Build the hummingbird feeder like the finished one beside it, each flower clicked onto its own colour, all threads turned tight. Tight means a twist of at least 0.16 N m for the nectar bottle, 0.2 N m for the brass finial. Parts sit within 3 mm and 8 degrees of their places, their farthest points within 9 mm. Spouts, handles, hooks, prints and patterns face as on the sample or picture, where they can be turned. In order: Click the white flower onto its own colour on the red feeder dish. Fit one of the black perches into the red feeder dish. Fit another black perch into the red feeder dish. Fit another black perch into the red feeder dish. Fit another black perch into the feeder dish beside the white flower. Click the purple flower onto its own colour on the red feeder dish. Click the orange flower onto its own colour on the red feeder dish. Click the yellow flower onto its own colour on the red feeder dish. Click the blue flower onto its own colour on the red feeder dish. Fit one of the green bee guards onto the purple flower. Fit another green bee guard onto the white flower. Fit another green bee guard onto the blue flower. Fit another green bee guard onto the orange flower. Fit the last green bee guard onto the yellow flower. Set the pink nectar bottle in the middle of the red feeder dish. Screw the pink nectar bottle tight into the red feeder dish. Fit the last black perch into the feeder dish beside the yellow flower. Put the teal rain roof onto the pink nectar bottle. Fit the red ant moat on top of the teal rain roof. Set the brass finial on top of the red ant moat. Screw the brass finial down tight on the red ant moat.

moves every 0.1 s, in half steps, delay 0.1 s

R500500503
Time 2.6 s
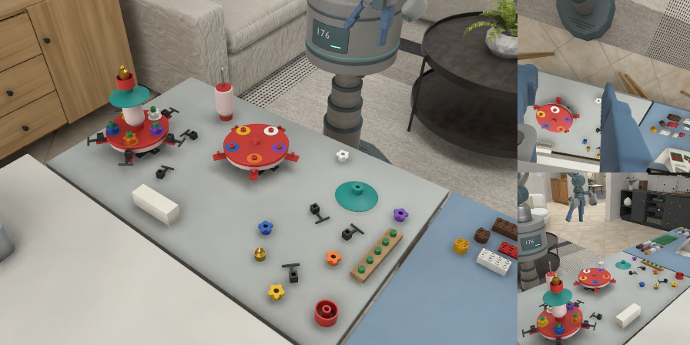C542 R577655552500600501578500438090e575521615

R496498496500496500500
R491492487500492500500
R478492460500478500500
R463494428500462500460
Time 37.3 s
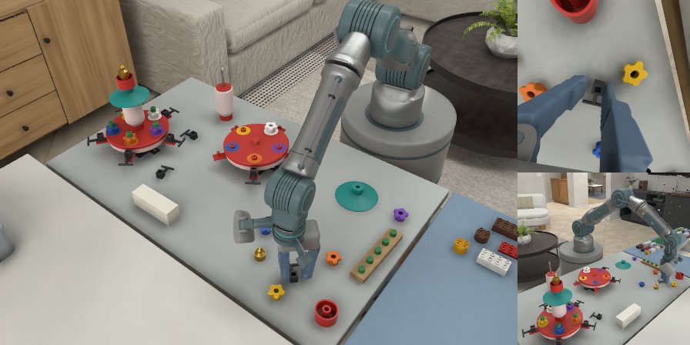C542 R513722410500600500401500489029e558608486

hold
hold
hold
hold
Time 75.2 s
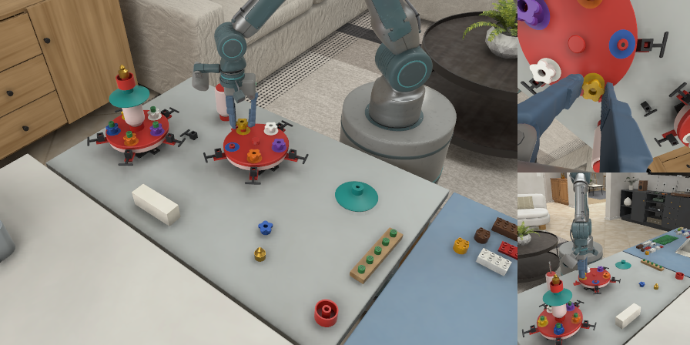C542 R479704526500600500400500502034e556578546

R505506503
R504508502
R504510502
R503512500
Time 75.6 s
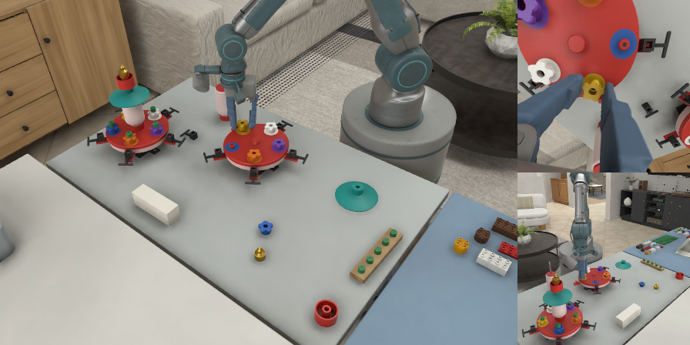C542 R479705526500600500400500502034e555579546

R501512501
R501510501
R503510503499502501500
R501514501
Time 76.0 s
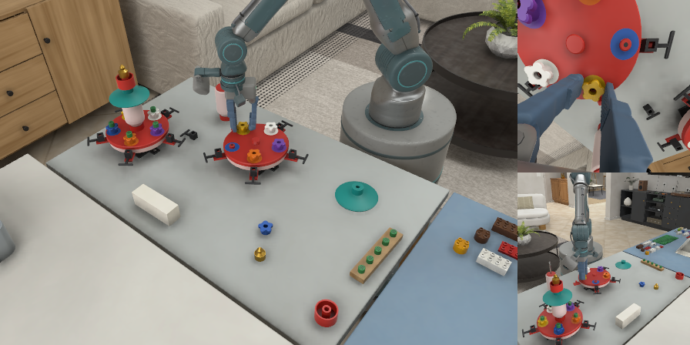C542 R479706526500600500400500502034e554579546

R501518501
R503502500
R501502501
hold
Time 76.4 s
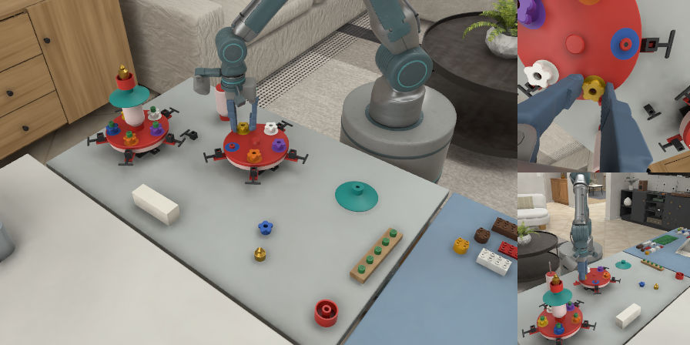C542 R480707526500600500400500503034e554579546

hold
hold
hold
R503500500
hold
R503500500500500500500
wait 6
R503500500500500500511
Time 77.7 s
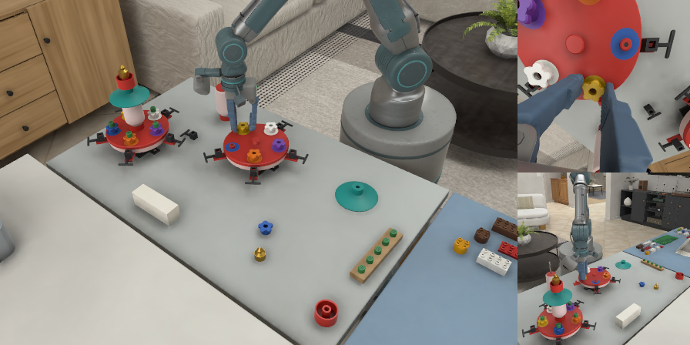C542 R480707526500600500400500503034e554579546

hold
hold
hold
R504494502
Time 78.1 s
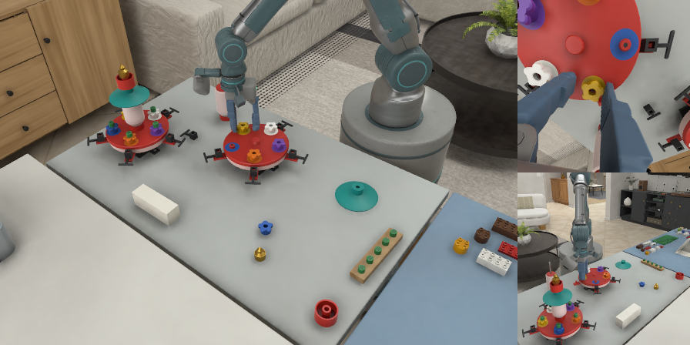C542 R479707526500600500400500503045e554579546

R500478503
R499458496
R497444476499498501500
R496448445499496501500
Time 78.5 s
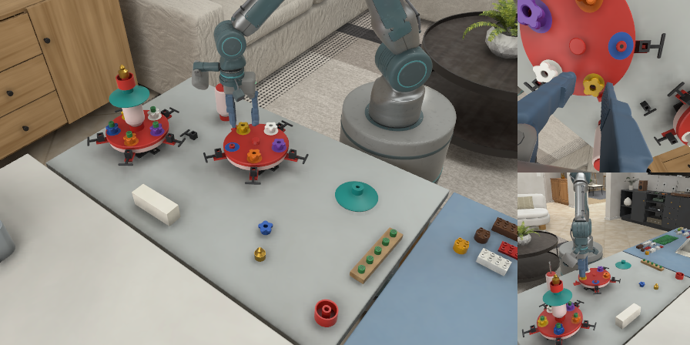C542 R479701525500600500400500503045e556578546

R497468409500494500500
R500490385500492500500
R505508376500492500500
R512518377499494501500
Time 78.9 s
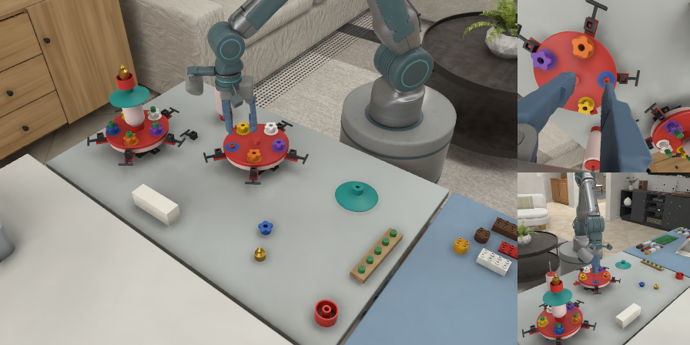C542 R478695504500600500400500498045e558578540

R517526378499494501500
R523530381497492500500
R527534383497492500500
R531538384497492500500
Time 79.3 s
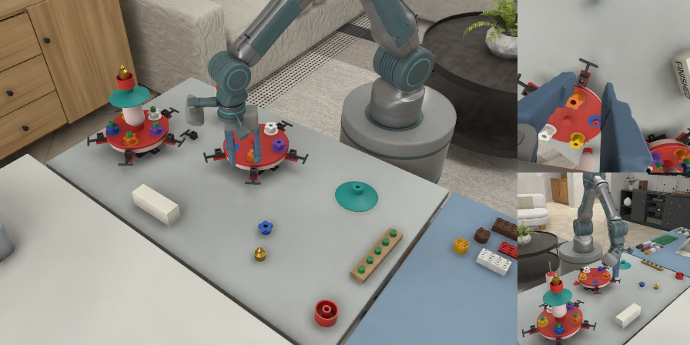C542 R482700479500600500400500492045e554583528

R537540385497494500500
R544542389497494500500
R545544396499494501500
R541540413499494501500
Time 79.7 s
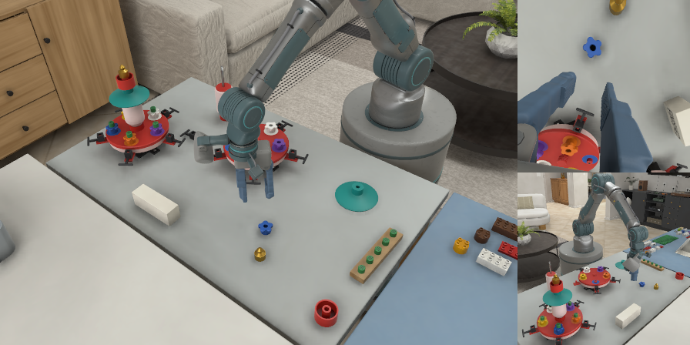C542 R490709455500600500401500488045e553589515

R529534442
R517524471497498500500
hold
hold
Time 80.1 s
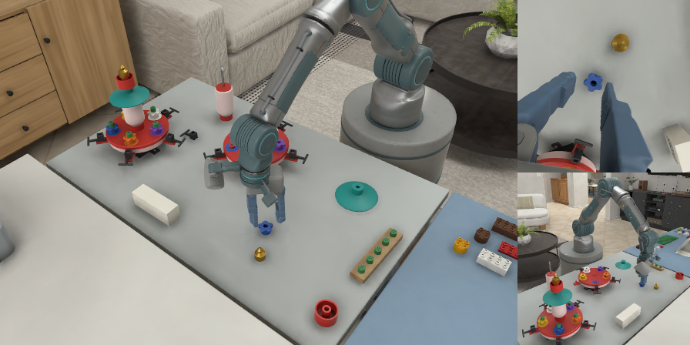C542 R496715444500600500401500485045e553594506

hold
hold
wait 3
R501510501
R501518501
